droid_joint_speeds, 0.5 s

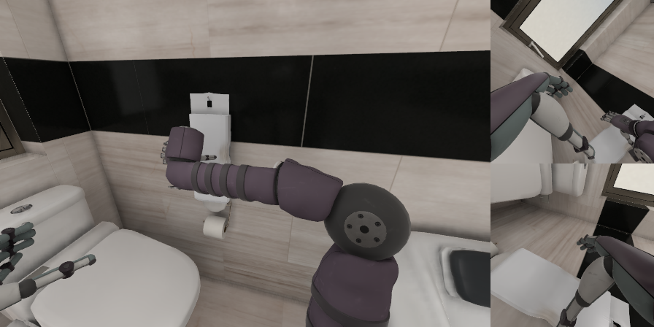R joints 51 2 69 105 -81 39 -6, 649 -306 964, 50 -73 -47, 79 61 -9, 114, tips 5 -41 126, 24 140 127, 4 142 135, -16 142 126, -40 134 100. L joints -41 -32 4 137 66 -28 1, 418 40 982, 58 -81 -4, -80 -57 -20, 114, tips 15 24 137, 21 -109 141, 4 -109 141, -13 -110 136, -28 -111 118. Torso joints 152. Head -39 24. Camera 43 -58 1231, 71 -57 -41, -63 -78 0

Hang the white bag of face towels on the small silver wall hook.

done
